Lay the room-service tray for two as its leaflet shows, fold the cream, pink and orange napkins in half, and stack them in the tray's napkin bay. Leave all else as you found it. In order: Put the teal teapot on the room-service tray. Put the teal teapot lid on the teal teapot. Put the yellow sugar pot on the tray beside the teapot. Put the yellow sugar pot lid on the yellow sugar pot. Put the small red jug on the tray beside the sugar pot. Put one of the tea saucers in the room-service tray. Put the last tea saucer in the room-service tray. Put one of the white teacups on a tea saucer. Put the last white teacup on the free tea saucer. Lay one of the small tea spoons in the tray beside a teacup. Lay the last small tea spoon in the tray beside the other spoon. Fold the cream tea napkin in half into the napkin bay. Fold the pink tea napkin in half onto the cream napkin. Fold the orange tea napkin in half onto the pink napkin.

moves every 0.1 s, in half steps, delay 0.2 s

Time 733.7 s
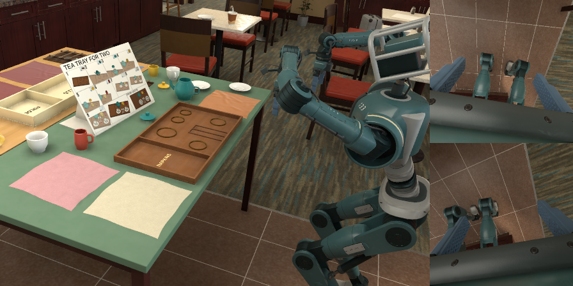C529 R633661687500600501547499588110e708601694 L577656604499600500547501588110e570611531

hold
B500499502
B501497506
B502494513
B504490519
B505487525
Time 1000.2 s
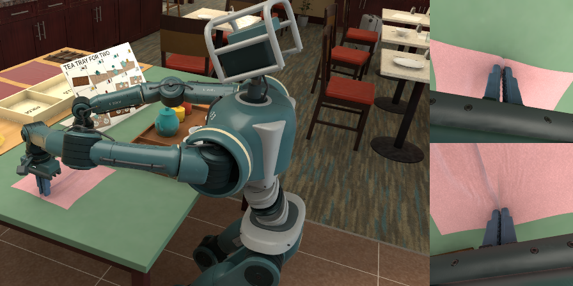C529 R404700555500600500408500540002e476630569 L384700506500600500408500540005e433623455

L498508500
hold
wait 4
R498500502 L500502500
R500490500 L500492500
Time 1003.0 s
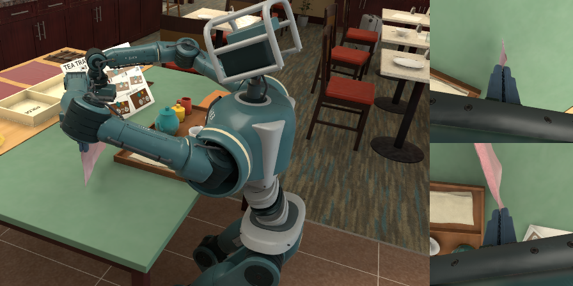C529 R416661567500600501400500498002e487602592 L419661515500600500400500498002e441597444

R521492518500476500500 L567492523498476498500e511474516
R521492518500476500500 L564492525498476498500e512472523
R523494519500476500500 L564494527500476500500
R521496518500476500500 L564496529500476500500
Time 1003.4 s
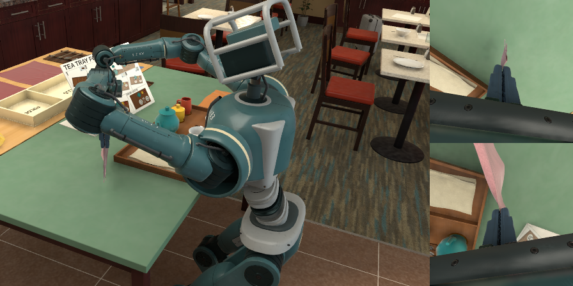C529 R420659570500600501402500482002e490600597 L431659519500600500402500482002e443593446

R521496518500476498500 L564498529500476498500
R521496518500476498500 L563500533501476496500
R523498519502476498500 L562500535501476496500
R522500521503476496500 L562502537503476496500
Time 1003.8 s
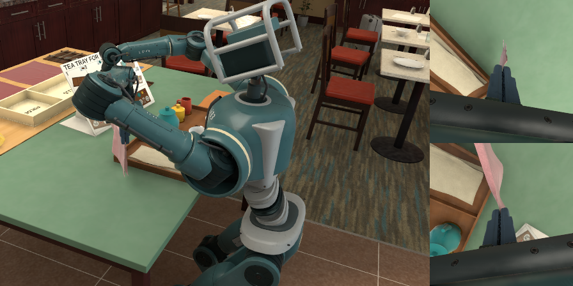C529 R426658575500600500408500462002e494599604 L447659527501600501407501462002e446587454

R522502521503478496500 L560502538503476496500
R522504521505478497500 L559504540503476496500
R522504521505478497500 L559506542503476496500e519480549
R522504521503478496500 L557506542503478496500e523480549
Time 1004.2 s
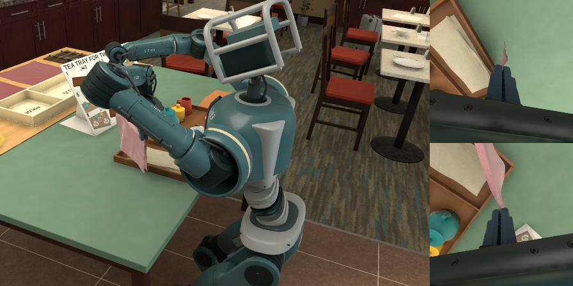C529 R431659579502600503416503446002e498599608 L460659536502600503416504446002e448583463

R522504521503478496500 L557504542503478496500
R523504519502476498500 L557504544503476496500
R523502517504476499500 L557504544503476496500
R523502519505478497500 L556504546503478495500
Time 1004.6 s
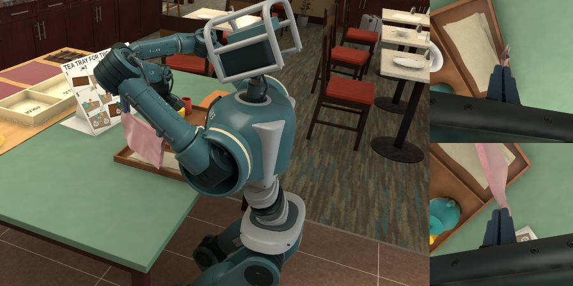C529 R435659583504600505425506434002e500599611 L470660544503600506425506434002e452580472

R525504517505478497500 L556504546503478495500
R525506517502478498500 L556504548503476496500
R525504517502478498500 L555504550503476496500
R527504516505476497500 L556504548503478495500
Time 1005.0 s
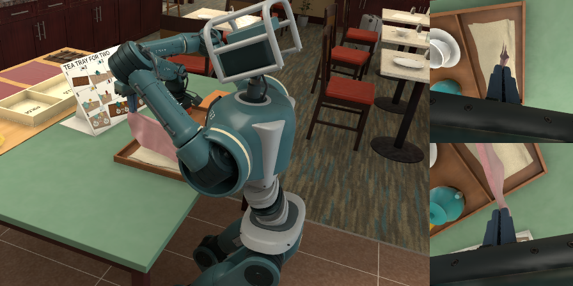C529 R441660586505600508438509422002e504598615 L482661555504600509438509422002e458578483

R528504514505476497500 L554502547503478495500
R526506513502478498500 L551502549503478496500
R524504513502482498500 L546502544503480496500
R520504510502484498500 L538502536503484496500
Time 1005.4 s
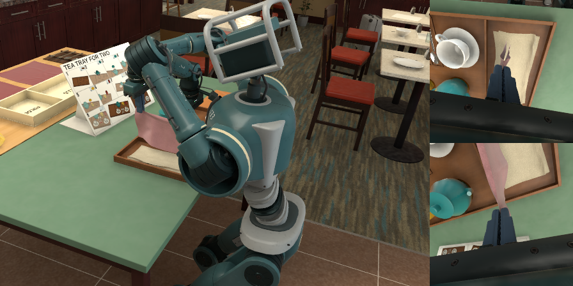C529 R448661589505599511455512412002e510599620 L494662567504599512455512412002e468577496

R513502505502488500500 L527500526501490496500
R507500505502494500500 L519500518501494496500
L511500508
hold
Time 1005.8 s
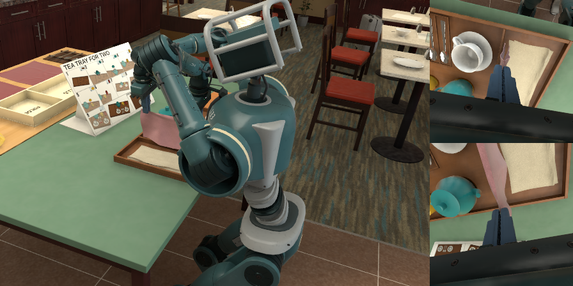C529 R452662591505599513463514408002e513599622 L500662573504599513463514408002e473578502

R496500499500500502500
L502498500500500500500
hold
hold
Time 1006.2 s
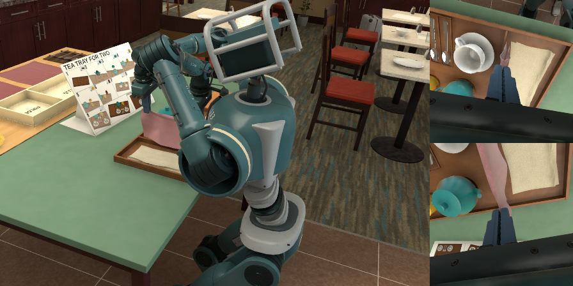C529 R452662591505599513464514408002e513599623 L500662573504599514464514408002e473578502

hold
hold
hold
hold
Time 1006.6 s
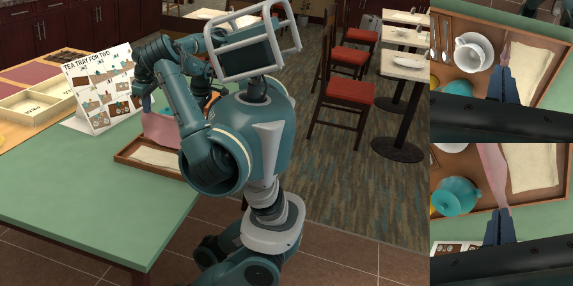C529 R452662591505599513464514408002e513599623 L500662573504599514464514408002e474578502

hold
L504500499e475520501
Le456538504
Le452546505
Le454552505
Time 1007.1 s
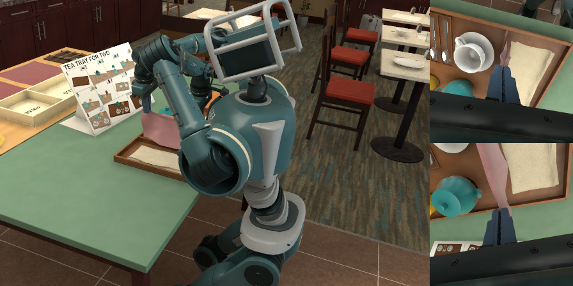C529 R452662591505599513464514408002e513599623 L501662573504599514464514408002e472579502

Le456556506
Le460558508
R496500501 Le466556507
R496504501 L502504500498502498500e476544506
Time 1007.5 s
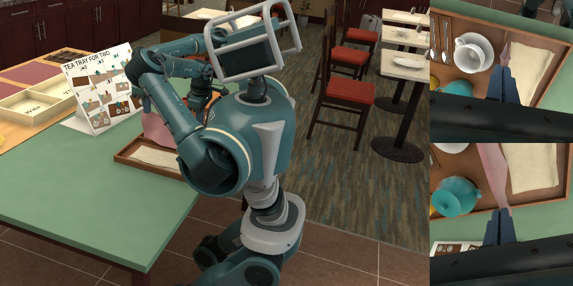C529 R452662591505599513464514408002e513599623 L500662573504599514464514408002e462590503

R496510501 L502508500e487528504
R498516500 L502516498
R498522500 L500522498500502498500
R496528499502502502500 L498528498
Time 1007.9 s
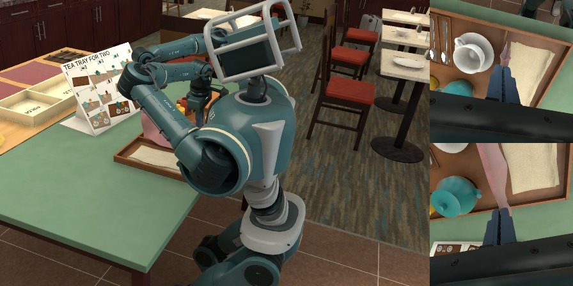C529 R452663591505599513464514408002e513600623 L500663573504599513464514408002e457598504

R495530495504502501500 L497530493502502498500
R493528486504502499500e482500488 L496530487504502499500
R490526480506500499500 L494526480505500497500
R488522477506500499500 L490522478507500495500
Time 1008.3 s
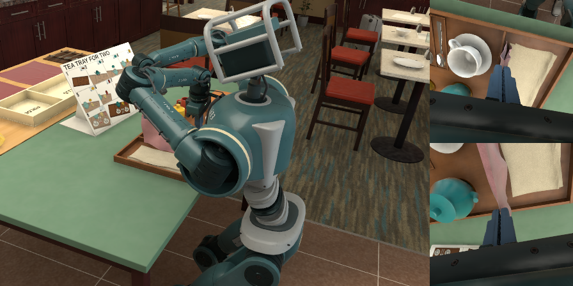C529 R452668591505599514463515408002e512602623 L500668573505599514463515408002e456601504

R487520475506500499500 L491520476507502495500
R487518475506502499500 L491518476507500497500
R489518475508502500500 L491518474507500497500
R489518475508500500500 L491518474507502497500
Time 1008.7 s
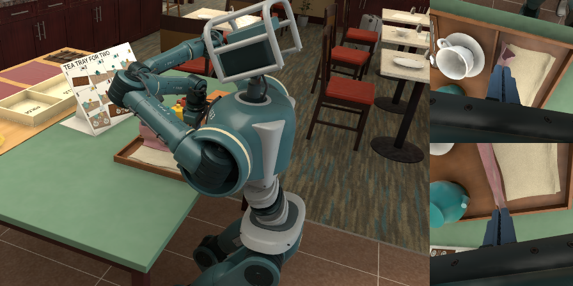C529 R450674585507598519464520409002e505602617 L498674567507598519464521409002e450602498

R487520473507500497500 L491518474507502497500
R487520475507502497500 L489520475507500495500
R489520475508502500500 L491520476507500495500
R489520475508500500500 L491520476507500497500
